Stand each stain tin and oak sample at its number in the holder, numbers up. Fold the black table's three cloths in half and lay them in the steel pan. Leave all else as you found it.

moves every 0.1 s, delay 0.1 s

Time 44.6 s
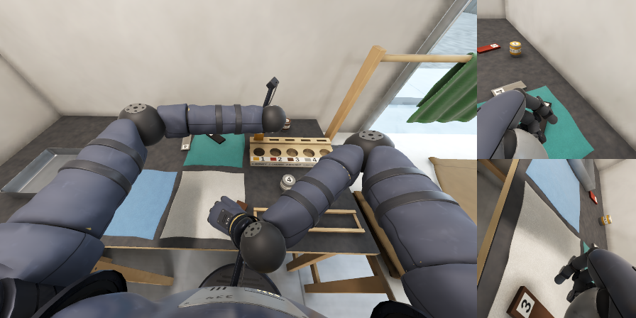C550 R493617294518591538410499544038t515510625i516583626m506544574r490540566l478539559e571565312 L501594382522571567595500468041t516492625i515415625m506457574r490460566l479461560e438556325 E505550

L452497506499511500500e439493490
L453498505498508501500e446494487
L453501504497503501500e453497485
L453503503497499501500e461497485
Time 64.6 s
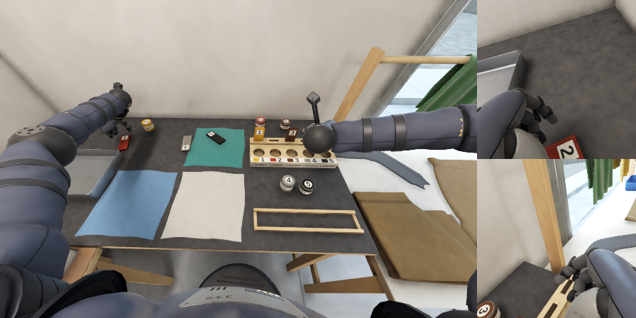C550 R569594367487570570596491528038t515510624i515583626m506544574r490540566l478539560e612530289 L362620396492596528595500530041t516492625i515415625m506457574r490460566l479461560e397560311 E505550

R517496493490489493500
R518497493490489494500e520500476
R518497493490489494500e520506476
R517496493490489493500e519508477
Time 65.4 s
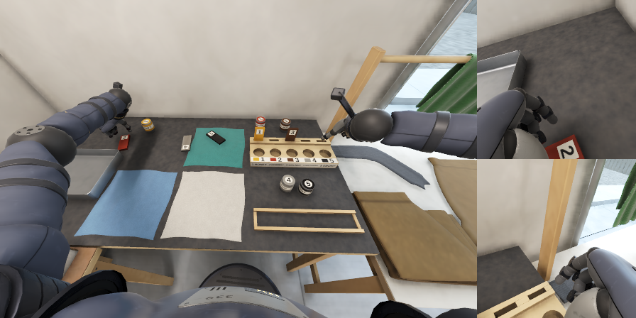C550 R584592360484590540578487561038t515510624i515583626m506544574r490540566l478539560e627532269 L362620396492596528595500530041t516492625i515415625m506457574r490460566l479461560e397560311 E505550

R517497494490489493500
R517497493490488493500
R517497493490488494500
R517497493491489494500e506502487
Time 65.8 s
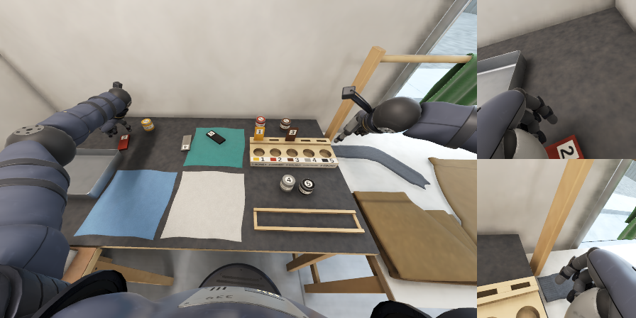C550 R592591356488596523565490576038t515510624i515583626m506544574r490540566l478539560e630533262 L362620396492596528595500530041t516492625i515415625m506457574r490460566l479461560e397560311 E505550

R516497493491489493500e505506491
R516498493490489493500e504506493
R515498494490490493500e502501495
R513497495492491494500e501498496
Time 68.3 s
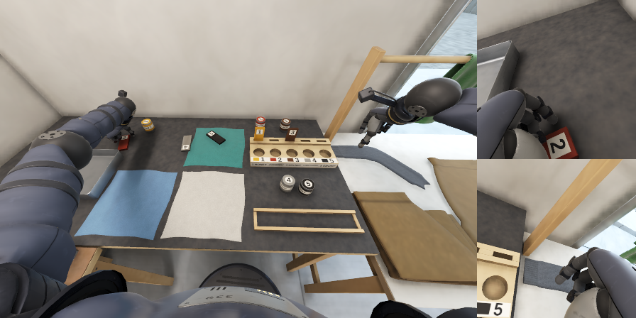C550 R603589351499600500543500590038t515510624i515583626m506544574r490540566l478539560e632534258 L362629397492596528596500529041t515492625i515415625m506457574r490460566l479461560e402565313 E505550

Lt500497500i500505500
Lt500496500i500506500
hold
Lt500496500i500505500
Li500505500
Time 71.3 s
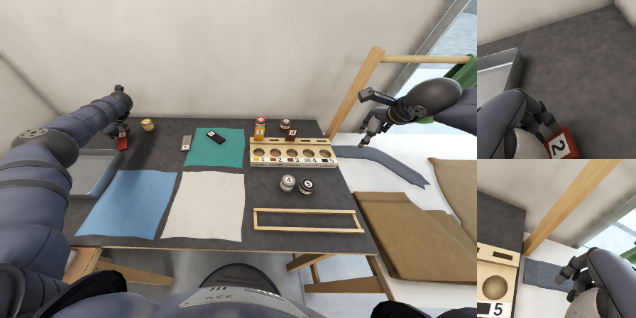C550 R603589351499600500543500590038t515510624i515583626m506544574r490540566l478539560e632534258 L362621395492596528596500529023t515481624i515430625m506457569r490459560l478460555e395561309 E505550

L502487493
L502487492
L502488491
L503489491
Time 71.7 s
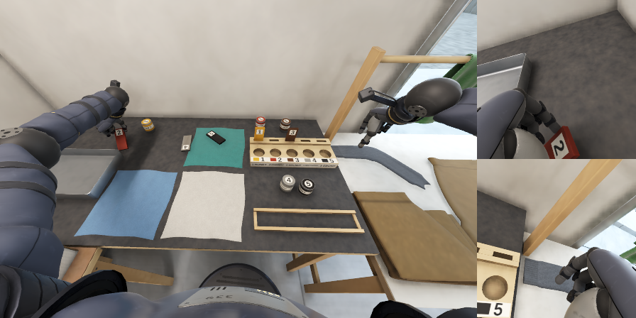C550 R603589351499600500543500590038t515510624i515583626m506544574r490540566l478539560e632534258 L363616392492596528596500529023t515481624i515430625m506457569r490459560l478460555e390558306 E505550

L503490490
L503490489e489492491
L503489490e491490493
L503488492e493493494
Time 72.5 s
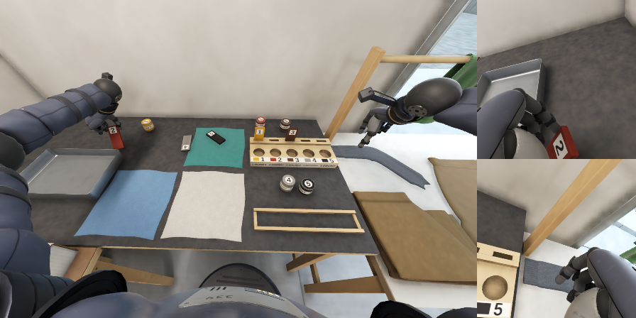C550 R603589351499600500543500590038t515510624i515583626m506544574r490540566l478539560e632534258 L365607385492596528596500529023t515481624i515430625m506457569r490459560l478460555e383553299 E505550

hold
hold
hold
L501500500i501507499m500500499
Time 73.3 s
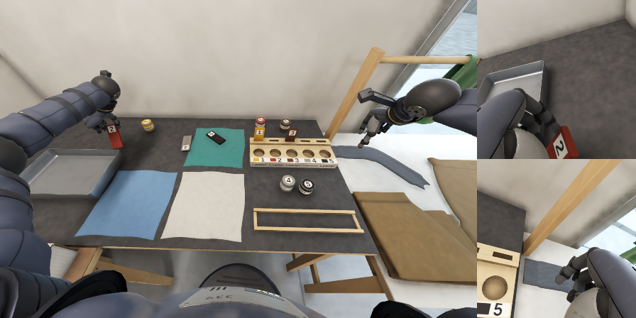C550 R603589351499600500543500590038t515510624i515583626m506544574r490540566l478539560e632535258 L365605385492596528596500529023t515481624i515430625m506456567r490458560l479460554e383558299 E505550

Le503518500
Le503518499
Le504518501
Le505518500
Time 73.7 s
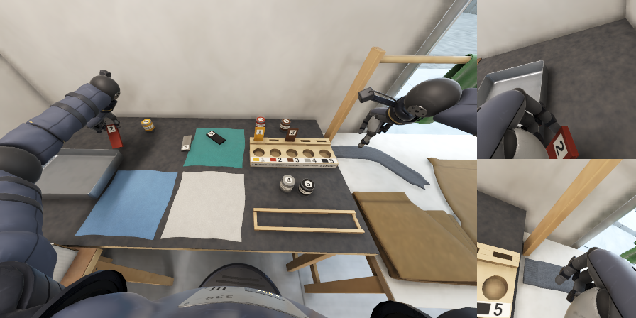C550 R603589351499600500543500590038t515510624i515583626m506544574r490540566l478539560e632535258 L365605385492596528596499529024t515481624i515430625m506455566r490458559l478459553e384566299 E505550

Le506516502
Le507517501
Le509519502
Le510518503
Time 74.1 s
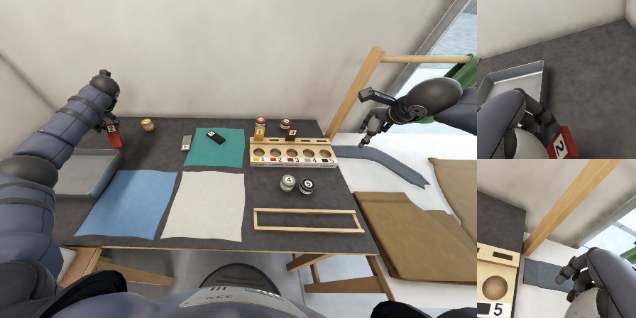C550 R603589351499600500543500590038t515510624i515583626m506544574r490540566l478539560e632534258 L365605385492596528596499529024t515481624i515430625m506455566r490458559l478459553e388574300 E505550

Le511517503
Le512517504
Le513517504
Le515516505
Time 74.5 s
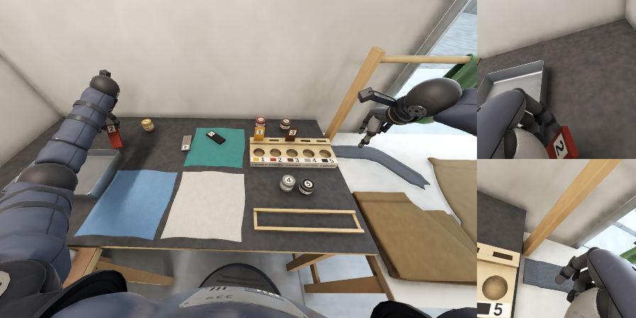C550 R603589351499600500543500590038t515510624i515583626m506544574r490540566l478539560e632534258 L365605385492596528596499529024t515481624i515430625m506455566r490458559l478459553e393581301 E505550

Le516515505
Le517515505
Le518514506
Le519512507
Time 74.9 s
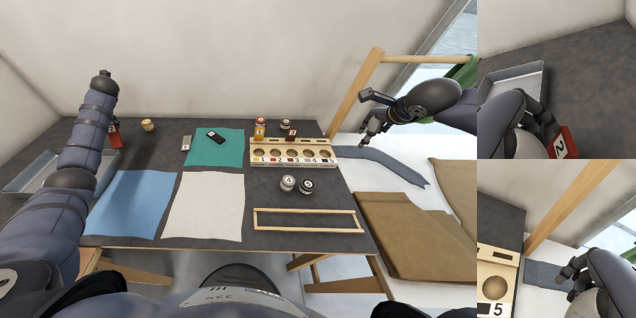C550 R603589351499600500543500590038t515510624i515583626m506544574r490540566l478539560e632534258 L365605385492596528596499529024t515481624i515430625m506455566r490458559l478459553e400587303 E505550

Le520511507
L500500500e521510507
Lt501492499i501508498m500500499l500500499e522508508
Lt501493499i501507498e523507508
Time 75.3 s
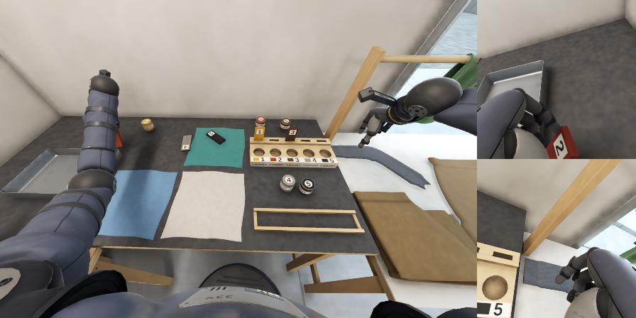C550 R603589351499600500543500590038t515510624i515583626m506544574r490540566l478539560e632534258 L365605385492596528596499529024t515481624i515430625m506455566r490458559l478459553e409592306 E505550

Le524505508
Le524503508
L503496499501500501500r500500499e520504506
L508490497503500502500
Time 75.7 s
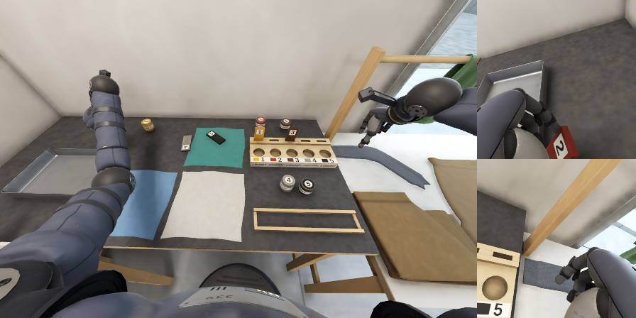C550 R603589351499600500543500590038t515510624i515583626m506544574r490540566l478539560e632535258 L365605385492596528596499529024t515481624i515431625m506455565r490458558l478459552e419594310 E505550

L513483496505500502500
L518478495507501502500
L524476495509501502500
L531478495509501503500
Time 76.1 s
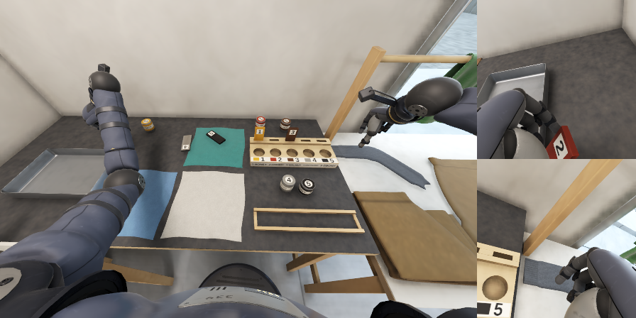C550 R603589351499600500543500590038t515510624i515583626m506544574r490540566l478539560e632534258 L372597384490592537596499528024t515481624i515431625m506455565r490458558l478459552e423598308 E505550

L537485496508501503500t501491499i501508499
L540491496508501502500t501490499i501510498m500500499
L542495497508501502500t501488499i501511498r499499499l500499499e516514492
L543497497507501502500t501487498i501513497m500500498r499499498e515513491
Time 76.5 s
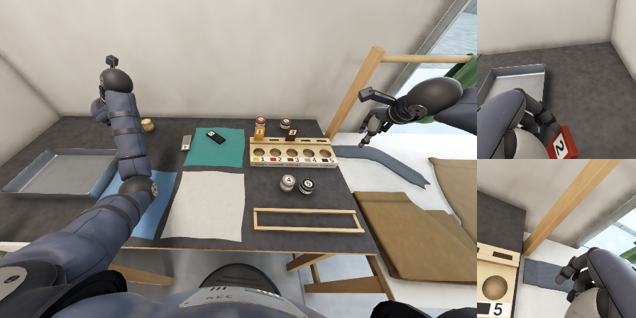C550 R603589351499600500543500590038t515510624i515583626m506544574r490540566l478539560e632534258 L388590382487586549596500526023t516481624i515431625m506455565r490458558l478459552e431604305 E505550

L544499497507501501500t501486497i502514496e519512492
L544499497507501501500t501485497i502515496
L544498497507501502500t500490498i501511497
L544498497507501502500t500493499i500507499
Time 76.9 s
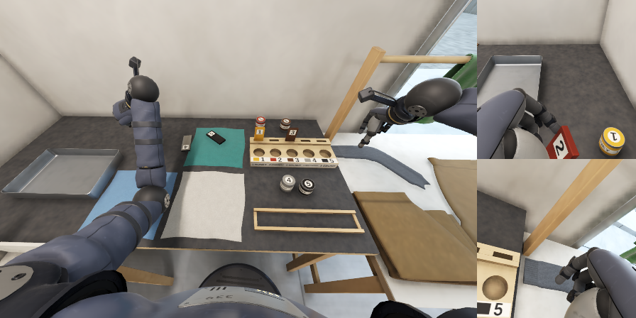C550 R603589351499600500543500590038t515510624i515583626m506544574r490540566l478539560e632534258 L407590381485580558597499525023t516481624i515431625m506455563r489457556l478458551e440609302 E505550

L544498497507501502500m500500501r500500501
L544498498507501502500l501501501e520506493
L544498498507501502500m500500502e517505494
L544499497507501502500e511504495
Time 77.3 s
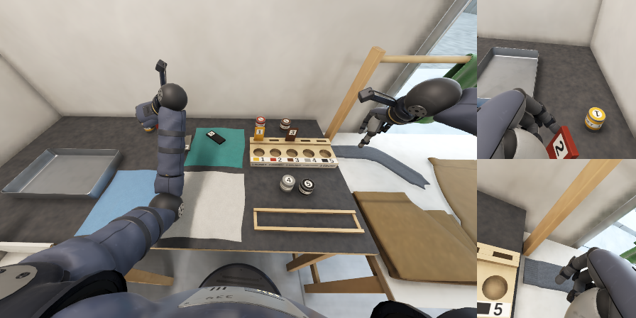C550 R603589351499600500543500590038t515510624i515583626m506544574r490540566l478539560e632534258 L427588380484572567597500524023t515481624i514430625m506455564r490457557l478458552e450612299 E505550

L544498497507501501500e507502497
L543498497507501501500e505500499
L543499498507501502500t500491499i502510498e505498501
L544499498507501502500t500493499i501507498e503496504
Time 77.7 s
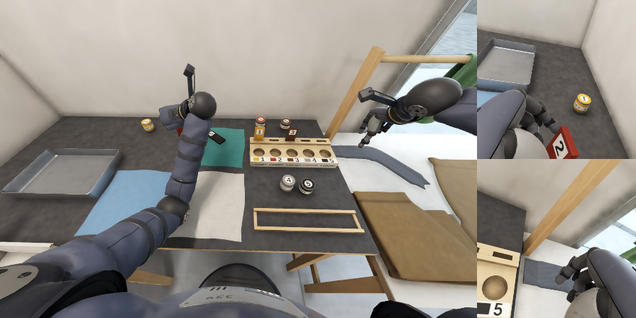C550 R603589351499600500543500590038t515510624i515583626m506544574r490540566l478539560e632534258 L446587379483564575597500522023t515481624i514430625m506455565r490457557l478459552e452612298 E505550

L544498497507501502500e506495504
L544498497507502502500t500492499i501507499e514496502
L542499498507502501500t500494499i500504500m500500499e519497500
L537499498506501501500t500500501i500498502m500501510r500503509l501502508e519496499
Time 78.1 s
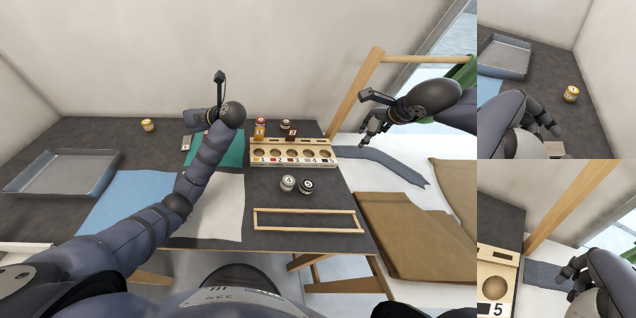C550 R603589351499600500543500590038t515510624i515583626m506544574r490540566l478539560e632534258 L466586378482555582598501521013t515474624i516437624m506455565r490457557l478459552e458611299 E505550

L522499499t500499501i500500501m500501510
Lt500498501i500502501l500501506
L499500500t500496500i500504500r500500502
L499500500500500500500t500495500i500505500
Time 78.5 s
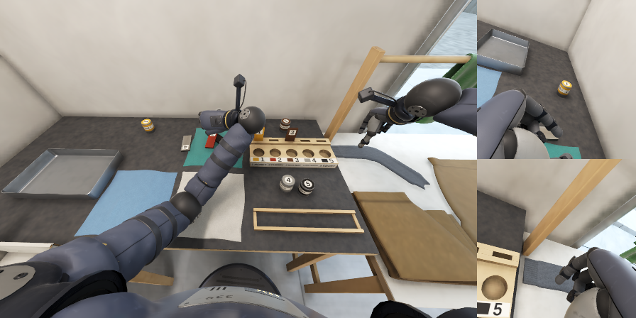C550 R603590351499600500543500590038t515510624i515583626m506544574r490540566l478539560e632534258 L474586378482551584598501521010t515472624i516438626m506457574r490460566l479461560e461610299 E505550

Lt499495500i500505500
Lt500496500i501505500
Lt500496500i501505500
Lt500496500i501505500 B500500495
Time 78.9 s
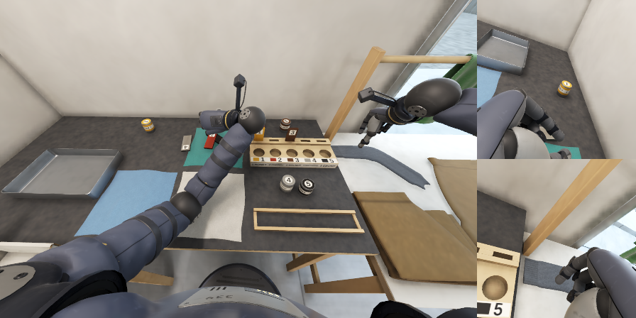C550 R603590351499600500543500590038t515510624i515583626m506544574r490540566l478539560e632534258 L474586378482551584598501521001t515466624i516444626m506457574r490460566l478461560e461610299 E505550

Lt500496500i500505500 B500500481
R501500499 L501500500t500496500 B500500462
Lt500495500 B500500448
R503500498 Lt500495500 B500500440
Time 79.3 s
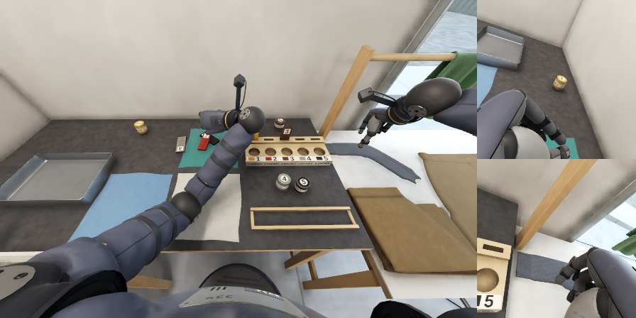C550 R603589351499600500543500590038t515510624i515583626m506544574r490540566l478539560e634534254 L474586378482551584598501521000t515462624i517448626m506456574r490460566l478461560e463610299 E505550

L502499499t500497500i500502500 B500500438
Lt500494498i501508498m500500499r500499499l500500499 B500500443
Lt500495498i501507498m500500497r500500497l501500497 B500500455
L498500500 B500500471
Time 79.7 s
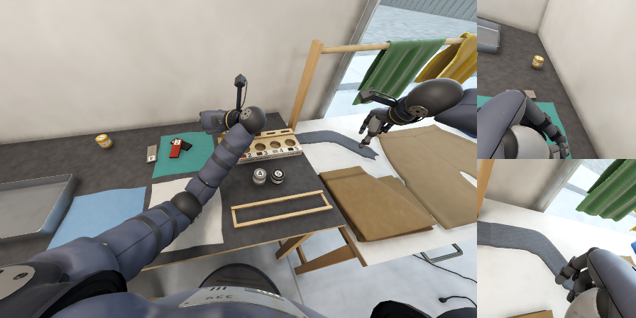C550 R603590351499600500543500590038t515510624i515583626m506544574r490540566l478539560e633535256 L474586378482551584598501521000t515460625i517449625m506456574r490460565l478461559e462610300 E505550

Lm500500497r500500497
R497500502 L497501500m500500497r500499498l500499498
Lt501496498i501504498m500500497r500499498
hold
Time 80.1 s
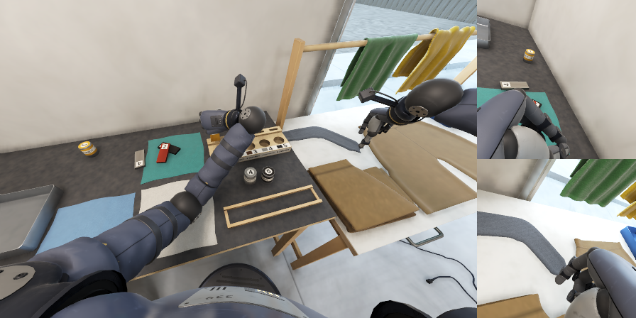C550 R603590351499600500543500590038t515510624i515583626m506544574r490540566l478539560e632534258 L474586378482551584598501521000t515460625i517449625m506456570r490460562l479460556e461610299 E505550

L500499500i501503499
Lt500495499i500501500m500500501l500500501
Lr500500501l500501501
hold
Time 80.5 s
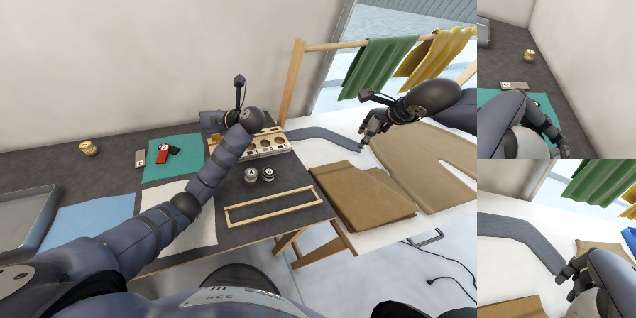C550 R603590351499600500543500590038t515510624i515583626m506544574r490540566l478539560e632534258 L474586378482551584598501521000t515462625i517450625m506456569r490459561l478460556e461610299 E505550

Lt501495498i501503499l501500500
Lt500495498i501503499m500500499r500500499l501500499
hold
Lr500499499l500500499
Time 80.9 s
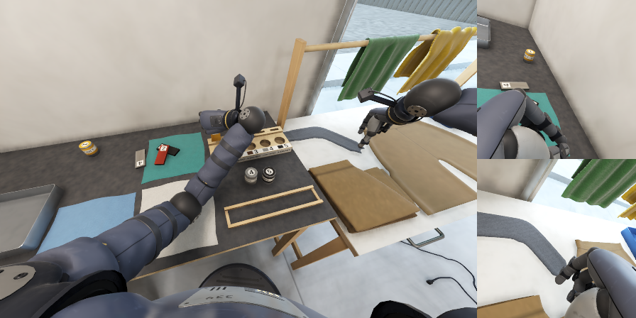C550 R603590351499600500543500590038t515510624i515583626m506544574r490540566l478539560e632534258 L474586378482551584598501521000t515460624i517449626m506456569r490459562l479460556e461610299 E505550

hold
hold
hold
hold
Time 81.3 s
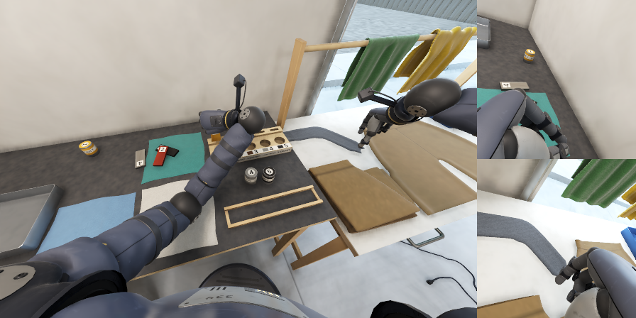C550 R603590351499600500543500590038t515510624i515583626m506544574r490540566l478539560e632534258 L474586378482551584598501521000t515460624i517449626m506456569r490459561l479460555e461610299 E505550

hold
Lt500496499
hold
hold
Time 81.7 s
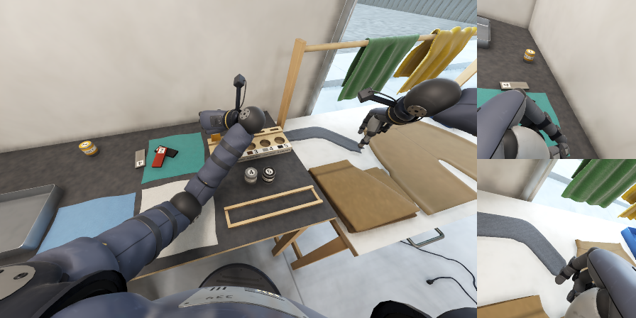C550 R603590351499600500543500590038t515510624i515583626m506544574r490540566l478539560e632534258 L474586378482551584598501521000t515460624i517449626m506456569r490459561l479460555e461610299 E505550

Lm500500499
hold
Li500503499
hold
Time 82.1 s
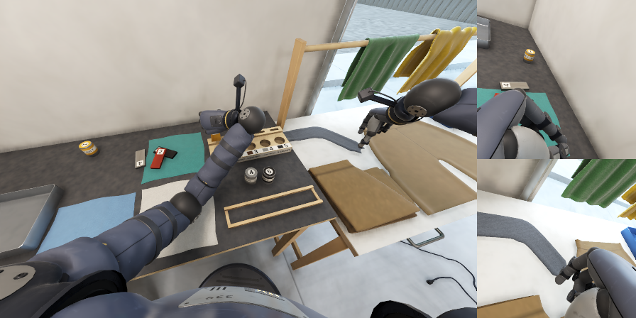C550 R603590351499600500543500590038t515510624i515583626m506544574r490540566l478539560e632534258 L474586378482551584598501521000t515460624i517449626m506456568r490459561l479460555e461610299 E505550

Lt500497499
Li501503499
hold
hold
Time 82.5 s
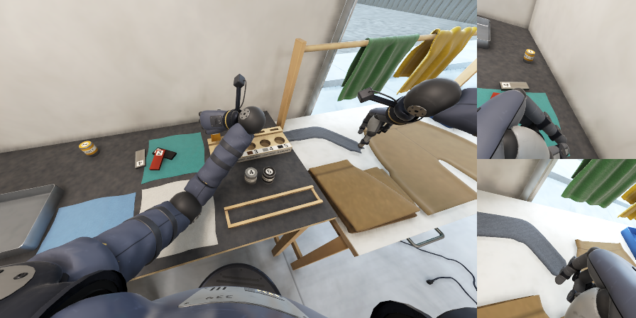C550 R603590351499600500543500590038t515510624i515583626m506544574r490540566l478539560e632534258 L474586378482551584598501521000t515460624i517449626m506456568r490459561l479460555e461610299 E505550

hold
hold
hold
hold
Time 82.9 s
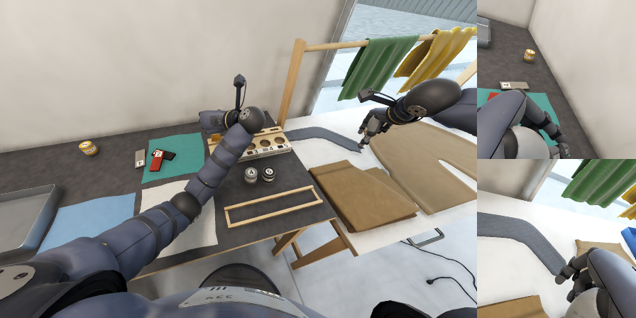C550 R603590351499600500543500590038t515510624i515583626m506544574r490540566l478539560e632534258 L474586378482551584598501521000t515460624i518449626m506456568r490459561l479460555e461610299 E505550

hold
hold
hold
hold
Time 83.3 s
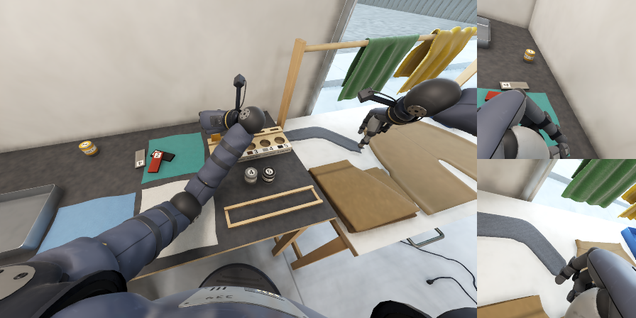C550 R603590351499600500543500590038t515510624i515583626m506544574r490540566l478539560e632534258 L474586378482551584598501521000t515460624i518449626m506456568r490459561l479460555e461610299 E505550

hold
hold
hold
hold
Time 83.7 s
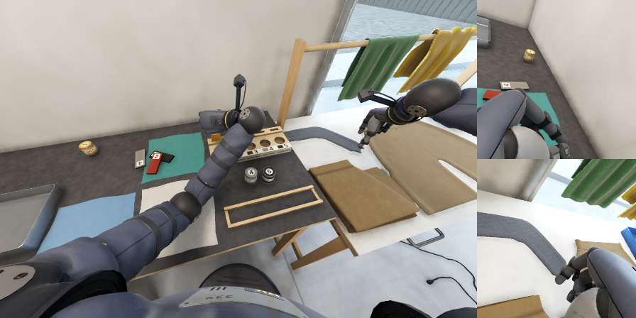C550 R603590351499600500543500590038t515510624i515583626m506544574r490540566l478539560e632534258 L474586378482551584598501521000t515460624i518449626m506456568r490459561l479460555e461610299 E505550

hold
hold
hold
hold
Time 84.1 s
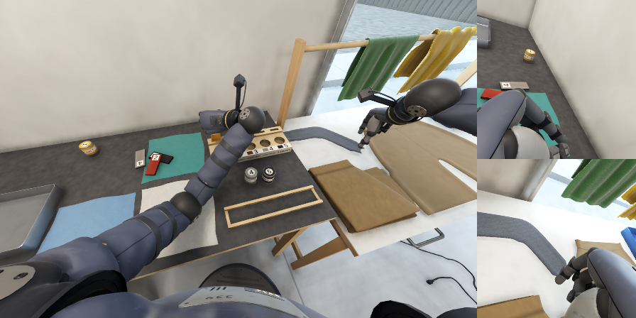C550 R603590351499600500543500590038t515510624i515583626m506544574r490540566l478539560e632534258 L474586378482551584598501521000t515460624i518449626m506456568r490459561l479460555e461610299 E505550

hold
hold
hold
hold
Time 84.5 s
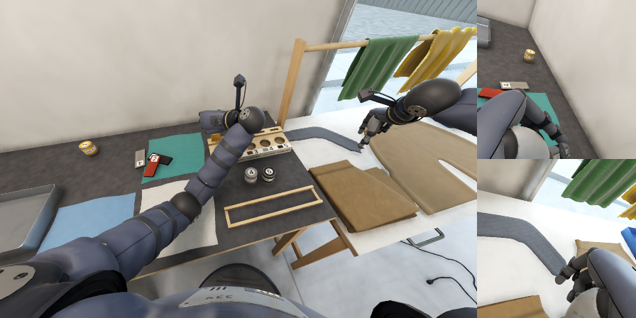C550 R603590351499600500543500590038t515510624i515583626m506544574r490540566l478539560e632534258 L474586378482551584598501521000t515460624i518449626m506456568r490459561l479460555e461610299 E505550

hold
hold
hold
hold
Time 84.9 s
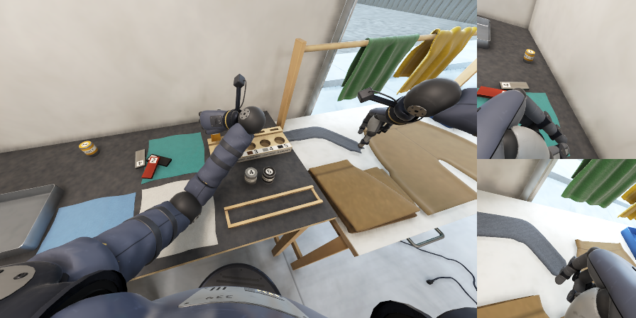C550 R603590351499600500543500590038t515510624i515583626m506544574r490540566l478539560e632534258 L474586378482551584598501521000t515460624i518449626m506456568r490459561l479460555e461610299 E505550

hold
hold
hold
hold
